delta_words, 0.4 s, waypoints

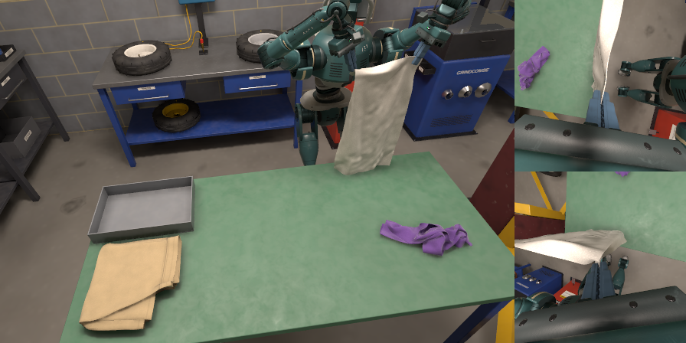R 306 512 1052, 35 94 0, -82 31 -49, 2. L 531 512 1082, -33 94 -4, -12 0 99, 2. Base. Camera 1823, -3 69 73, 100 5 0

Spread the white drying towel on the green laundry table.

R left 6 up 1 away 43 tipaway 0 close 2 L left 4 away 44 tipaway 0 close 2 B500500500
